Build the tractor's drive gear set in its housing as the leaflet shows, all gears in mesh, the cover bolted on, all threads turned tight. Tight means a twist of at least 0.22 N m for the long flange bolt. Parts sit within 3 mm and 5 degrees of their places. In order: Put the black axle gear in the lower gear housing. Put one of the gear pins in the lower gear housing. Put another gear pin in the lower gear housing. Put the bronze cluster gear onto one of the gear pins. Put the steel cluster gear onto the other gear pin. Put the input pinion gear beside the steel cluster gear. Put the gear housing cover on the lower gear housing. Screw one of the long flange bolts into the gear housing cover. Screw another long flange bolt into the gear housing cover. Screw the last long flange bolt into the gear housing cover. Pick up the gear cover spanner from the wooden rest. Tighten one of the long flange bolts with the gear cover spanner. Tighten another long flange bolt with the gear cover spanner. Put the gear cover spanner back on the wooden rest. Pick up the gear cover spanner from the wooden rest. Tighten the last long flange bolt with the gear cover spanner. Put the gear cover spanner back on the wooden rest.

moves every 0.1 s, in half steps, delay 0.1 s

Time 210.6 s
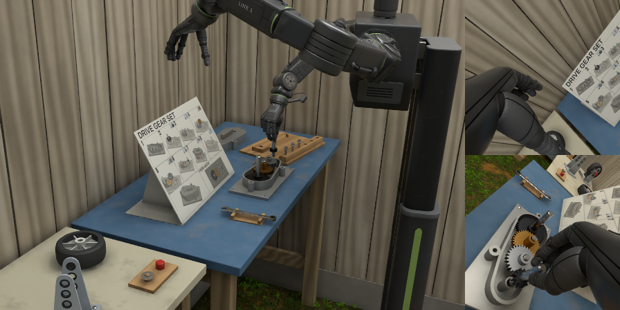C522 R539665701501600499451500413005t512529604i520547605m505545606r492535552l482533547e599583761 L476571581500600500579500439081t513510603i518411604m503410605r489410602l476412586e549552521

R500510500496486501500t501512496i499494498m500493497r500500498l500501498
R503510500m500494497
R503508500t500510497i499495498r500501498l500501498
R503508500t500508498i499496499m499495498
R503508500t500507498i499497499m499496498
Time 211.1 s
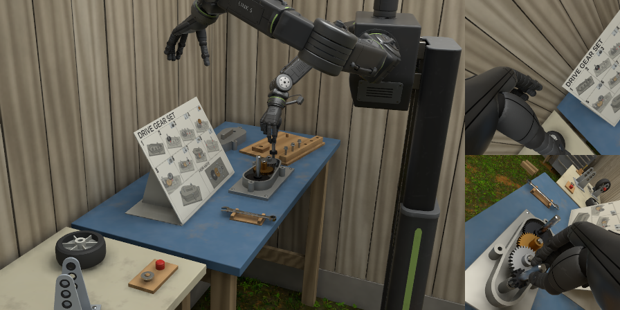C522 R539667701501600496461497408004t513529604i520547605m505545606r492535549l481535544e598585761 L476571581500600500579500439081t513510603i518411604m503410605r489410602l476412586e549552521

R503512500t500506498m500496498
R503514500t500505498i500498499m500497498l501499501
R501512499500494500500t500503499m500498499r500500501l501499502
R501508499500490500500r500499502
R501506499500500500500t500508498i499496499m500496498
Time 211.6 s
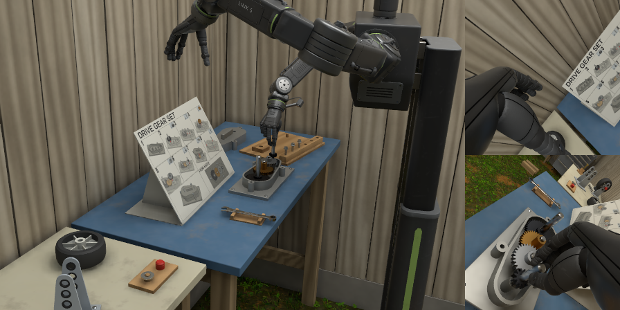C522 R539669701501600496462497408005t513529604i520547605m505545606r492536548l482535544e597586760 L476571581500600500579500439081t513510603i518411604m503410605r489410602l476412586e549552521

R501506499501510501500t500512496i499494498m500494497r499500500
R503506500r500501498l500500499
R503508500500502500500
R503510500t500509497i498495498l500501498
R501510499t500508498i498496499m500495498
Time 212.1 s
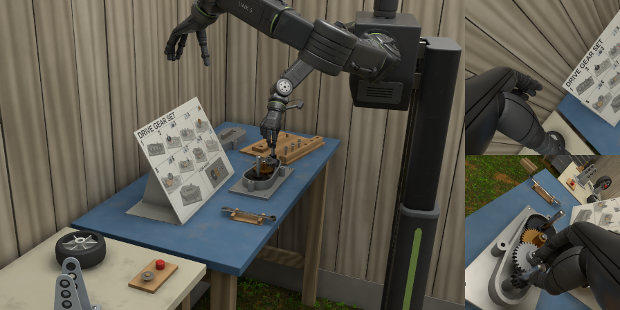C522 R539671701501600497460497408004t512530604i520547605m505545606r492536548l482534544e597587760 L476571581500600500579500439081t513510603i518411604m503410605r489410602l476412586e549552521

Rt500507498
hold
Rt500506498i500497499m500497498l500499501
Rt500504499i500498499m500497499r500500501
Rm500498499r500499502l501499502
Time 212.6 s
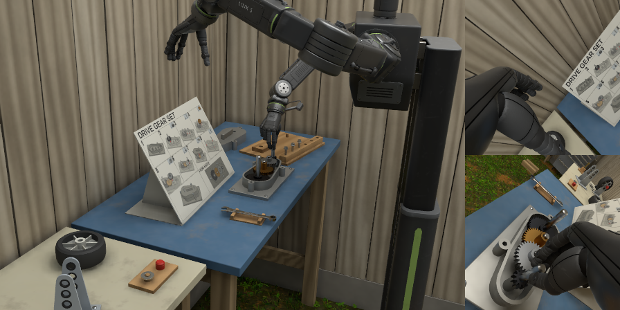C522 R539672701501600496461497408004t512529604i520547605m506545606r492536548l482535543e596587760 L476571581500600500579500439081t513510603i518411604m503410605r489410602l476412586e549552521

Rt500503499i499499499r500499503l501499502
Rr500500502
Rt500501500i500499500m500499500r500500499l499500500
R503498500t500499500i501500500m500501500l500500499
Ri500501500m500502500l500500499e494494500
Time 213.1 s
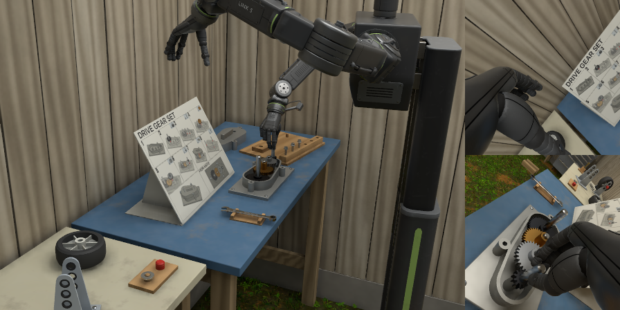C522 R539672701501600496461497408006t512528604i520547605m506545606r492535550l482534545e596587760 L476571581500600500579500439081t513510603i518411604m503410605r489410602l476412586e549552521

R503496500t500498500i500502500m500503500r500501499l500501499
Rt500498500i500503500m500503500
R500494500t500495500i500506500m500507500r500500501l500500501
R503486500t500493500i500509500m500511500r500499504l501498502
R503476500t500495500l500499502
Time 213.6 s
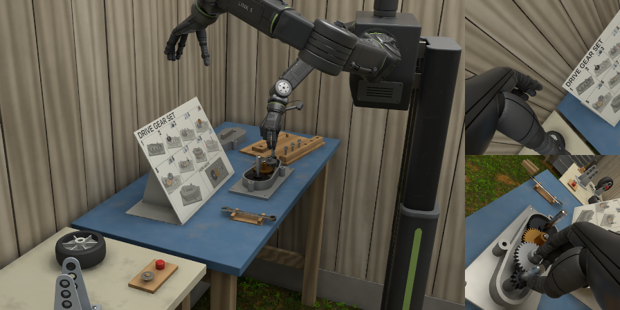C522 R539672701501600496461497408013t512524605i520551605m506550606r492536548l481534544e595587760 L476571581500600500579500439081t513510603i518411604m503410605r489410602l476412586e549551521

R503468500t500498500
R503464500r499500503l500500501
R501472499r499500502l500500501
Rr500500502
Rl500500501
